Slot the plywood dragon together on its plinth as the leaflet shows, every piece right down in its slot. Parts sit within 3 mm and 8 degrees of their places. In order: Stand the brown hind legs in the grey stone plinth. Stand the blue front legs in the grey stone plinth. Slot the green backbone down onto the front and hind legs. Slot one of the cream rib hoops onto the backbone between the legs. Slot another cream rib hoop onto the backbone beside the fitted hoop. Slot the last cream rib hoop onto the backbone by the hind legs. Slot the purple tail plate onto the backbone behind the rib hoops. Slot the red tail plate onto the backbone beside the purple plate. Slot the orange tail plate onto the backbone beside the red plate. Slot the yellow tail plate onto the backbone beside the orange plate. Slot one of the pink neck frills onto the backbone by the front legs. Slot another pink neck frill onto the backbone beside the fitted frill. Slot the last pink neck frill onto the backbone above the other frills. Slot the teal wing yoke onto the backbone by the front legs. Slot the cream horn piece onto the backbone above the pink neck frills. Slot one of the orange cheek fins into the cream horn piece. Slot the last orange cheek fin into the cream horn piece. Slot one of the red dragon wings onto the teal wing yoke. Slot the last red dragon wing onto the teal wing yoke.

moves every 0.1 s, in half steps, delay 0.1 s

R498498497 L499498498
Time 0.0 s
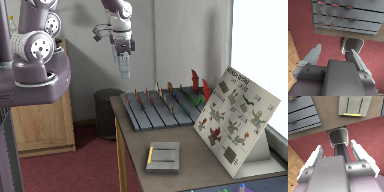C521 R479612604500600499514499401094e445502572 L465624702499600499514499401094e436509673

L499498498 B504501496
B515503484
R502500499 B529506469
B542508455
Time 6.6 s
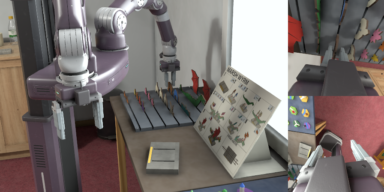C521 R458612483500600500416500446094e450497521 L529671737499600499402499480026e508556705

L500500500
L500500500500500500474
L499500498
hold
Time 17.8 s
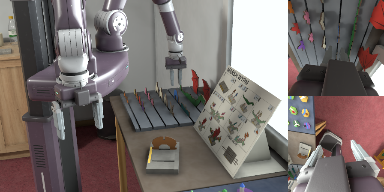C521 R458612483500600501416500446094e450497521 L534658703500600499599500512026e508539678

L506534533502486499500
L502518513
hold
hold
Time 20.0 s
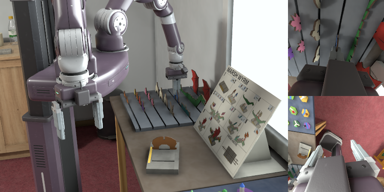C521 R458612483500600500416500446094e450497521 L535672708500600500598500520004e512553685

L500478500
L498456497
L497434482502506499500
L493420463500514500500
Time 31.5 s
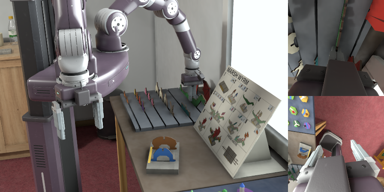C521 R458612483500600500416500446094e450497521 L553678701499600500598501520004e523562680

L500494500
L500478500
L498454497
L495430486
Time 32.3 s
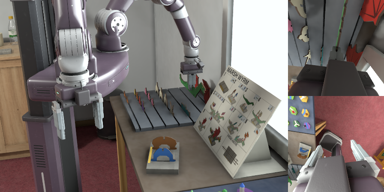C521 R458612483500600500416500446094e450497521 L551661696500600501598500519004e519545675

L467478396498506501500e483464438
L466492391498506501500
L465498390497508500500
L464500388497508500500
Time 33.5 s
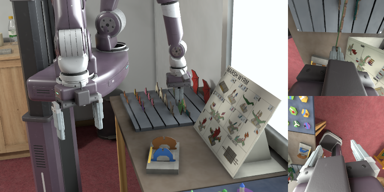C521 R458612482500600500416500446094e450496521 L531655629500600501600500504004e511530632

Re500498500 L462500389496506501500e470504431
L462500389498506501500e465506431
L464498388498508501500
L465498390497508502500
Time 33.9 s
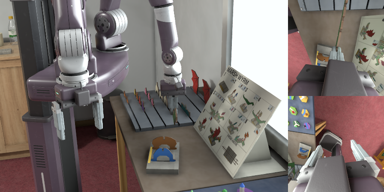C521 R458612482500600500416500446094e450496521 L524655606500600501600500499004e506531616

L463500391497508502500
L465504397498506501500
L468508405497506500500
L473514426
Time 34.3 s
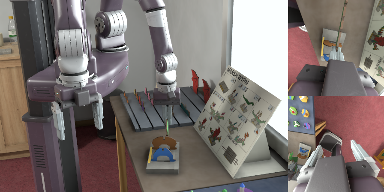C521 R458612482500600500416500446094e450496521 L517655583500600501600500494004e499533603

L481518450497504502500
L490512475
hold
hold
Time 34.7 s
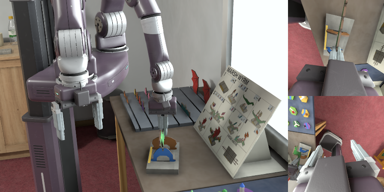C521 R458612482500600501416500446094e450496521 L513658571500600500600500491004e497537596

hold
L500504503
L500510503
L500514503
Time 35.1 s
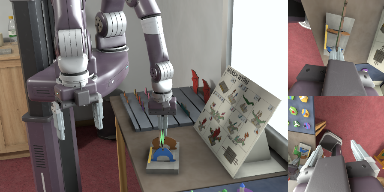C521 R458612482500600501416500446094e450496521 L513659571500600500600500491004e497538596

L501514502500500500500
L501514502
L500516503
L498516501
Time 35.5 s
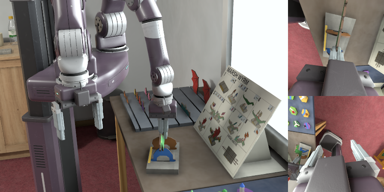C521 R458612482500600501416500446094e450496521 L513662571499600500600501491004e498541595

L498514501
L501514502
L500514503
L500510503
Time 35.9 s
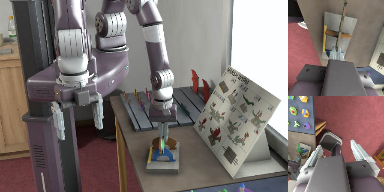C521 R458612482500600501416500446094e450496521 L513666571499600500600501491004e499544593

L498506501
hold
L498502501500500500500
hold
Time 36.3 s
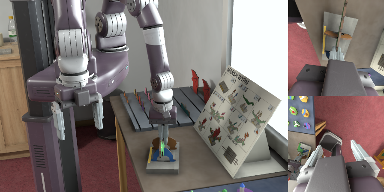C521 R458612482500600501416500446094e450496521 L513667571500600501600500491004e499545593

hold
L500500503500500500510
L500500503500500500509
hold
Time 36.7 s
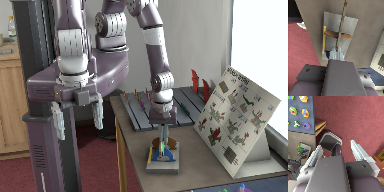C521 R458612482500600501416500446094e450496521 L513667571500600501600501491004e499545593

hold
L498496501
L498474501
L500450503
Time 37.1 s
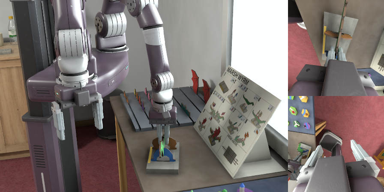C521 R458612482500600501416500446094e450496521 L513667572499600501600501491013e499545593

L501440504
L504440512
L509454536500498500500
L514468564500494500500
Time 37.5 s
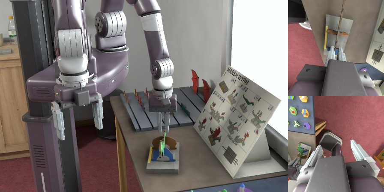C521 R458612482500600501416500446094e450496521 L514655573500600500600500491013e497535597

L519482588500494500500
L524490601500494500500
Re500498500 L524496608500492500500e517486564
L521500611502492499513
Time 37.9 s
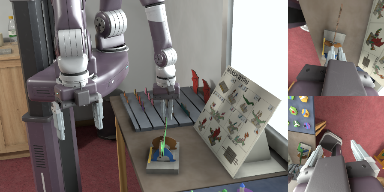C521 R458612482500600501416500446094e450496521 L518651591500600499600500495013e499529607

L518500610502492499500
L518500610502492499500
L516500612502492499500
L515500613503492500500
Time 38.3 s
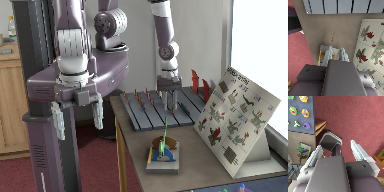C521 R458612482500600501416500446094e450496521 L522651614500600499600500501026e503527622

L512500612503492500500
L509502615503492500500
L504502615503492498500
L502500615503492498500
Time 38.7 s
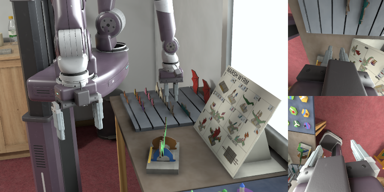C521 R458612482500600501416500446094e450496520 L524651637500600499600500507026e506526637

L500500613503494500500
L496500614503494500500
L494500615503492500500
L492500615503492500500
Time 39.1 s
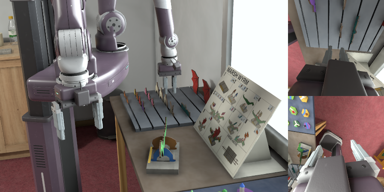C521 R458612482500600501416500446094e450496520 L524651660500600499599500512026e506526652

L490504613503492500500
L490508613503492500500
L490520606504492502500
Re500498500 L490534596504494502500e494542556
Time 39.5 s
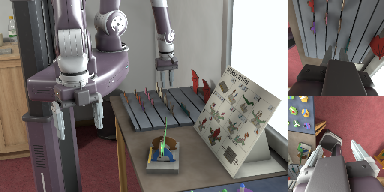C521 R458612482500600501416500446094e450496520 L522652683501600498598500518026e503529667

L493546569503496500500
L495548541
L497532517
hold
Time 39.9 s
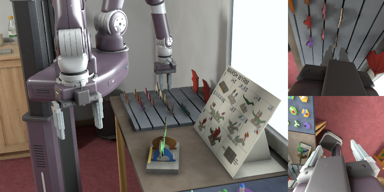C521 R458612483500600501416500446094e450496520 L521661695500600499598500520026e503538677

hold
hold
hold
hold
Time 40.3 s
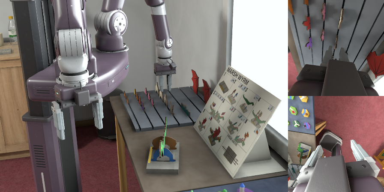C521 R458612482500600501416500446094e450496520 L521662695500600500598500520026e504539678

L500510500
L500522500
L500528500
L500528500
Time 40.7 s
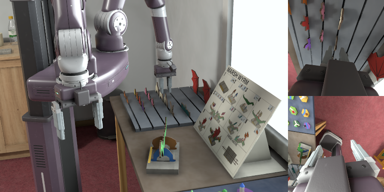C521 R458612482500600501416500446094e450496520 L521665695500600500598500520026e504541679

L500522500
L499516498
L500510500
L498506501
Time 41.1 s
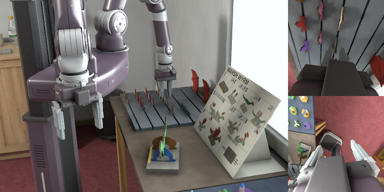C521 R458612483500600500416500446094e450496520 L521670695500600500598500520026e506545680

L498502501
hold
hold
L499498498500498500474
hold
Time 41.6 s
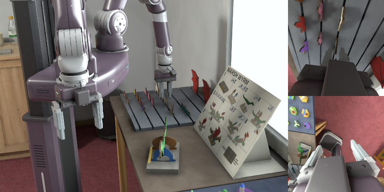C521 R458612483500600500416500446094e450496520 L521670695500600500598500520026e506546680

hold
L500500500
L500496500
L500480500
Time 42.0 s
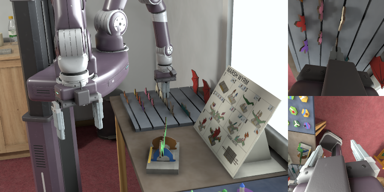C521 R458612482500600500416500446094e450496520 L521670695500600500598500521004e506546680

L500458497500502500500
L500434490500506500500
L501418477500510500500
L504418455498518501500
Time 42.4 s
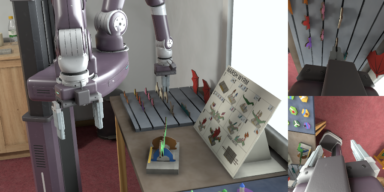C521 R458612483500600500416500446094e450496520 L521660694500600500598499518004e504539678

L506428434498528501500
L507450421498534501500
L508472415498538501500
L508488413498538501500
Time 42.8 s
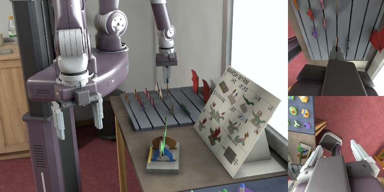C521 R458612482500600500416500446094e450496520 L523647680500600501600500498004e501526666

L507496411497538500500
L504498410497538500500
L504500410499538498500
L503500412497538500500
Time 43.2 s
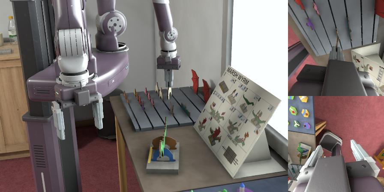C521 R458612482500600500416500446094e450496520 L524646661500600501595500470004e502523655

L502500410497538500500
L500500411497538500500
L497500411498538501500
L496500412498538501500
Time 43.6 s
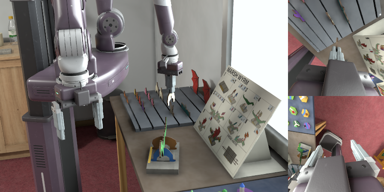C521 R458612482500600500416500446094e450496520 L524646643500600501584500445004e503522643

L494500410497538500500
L493500411497538500500
L490500411497538500500
L488500412498538501500
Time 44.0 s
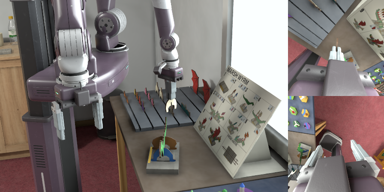C521 R458612482500600500416500446094e450496520 L523646625500600501566501425004e503522632

L487500413498538501500
L484500413497540502500
L484498413496538501500
L482500414498538501500
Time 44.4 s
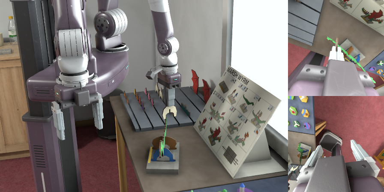C521 R458612482500600500416500446094e450496520 L520646606500600501542501409004e501523620

L483500411498538501500
L481500412498538501500
L480502414497538500500
L479508416497538500500
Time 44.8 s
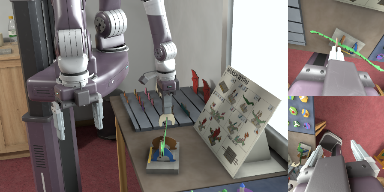C521 R458612482500600500416500446094e450496520 L517646588500600501516501401004e498524610

L480514421498536501500
L483522438498528501500
L491526460498518501500
L496518481
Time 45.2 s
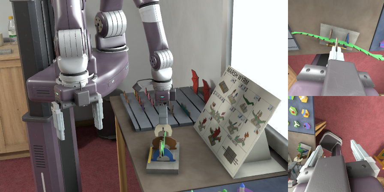C521 R458612482500600501416500446094e450496521 L513650573500600501493501400004e495529600

L498506494497504500500
L498500501
hold
hold
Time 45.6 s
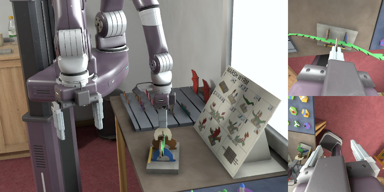C521 R458612482500600501416500446094e450496521 L513651572500600500490500400004e496531598

L503504500
L503510500501500502500
L501514502
L500514500
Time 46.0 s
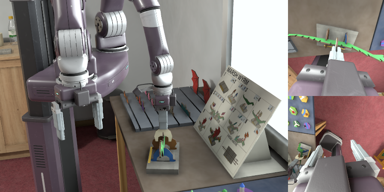C521 R458612482500600501416500446094e450496521 L513653572500600501490500400004e496532597

L500514500
L500516503
L500516503
L498516501
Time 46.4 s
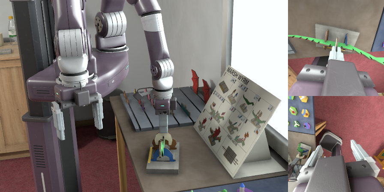C521 R458612482500600501416500446094e450496521 L513657571500600500490500400004e497535596

L498516501
L500516503
L500512503
L500506503
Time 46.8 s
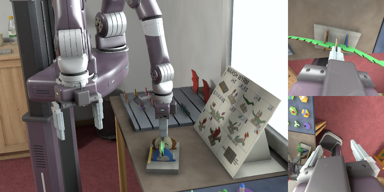C521 R458612482500600501416500446094e450496521 L513660572500600501490501400004e498538594

L498502501
hold
hold
L500502503500500500510
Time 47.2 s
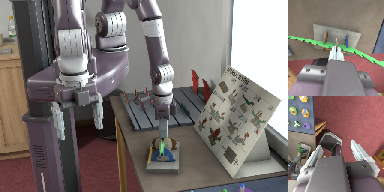C521 R458612482500600501416500446094e450496521 L513661571500600500491500400004e498539594

L500502503500500500508
hold
hold
L500492503
L500470503
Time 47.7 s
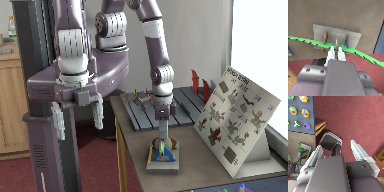C521 R458612482500600501416500446094e450496521 L513661571500600500491500400012e498539594

L500448503
L500438507500498500500
L503440518500494500500
L510456545500482500500
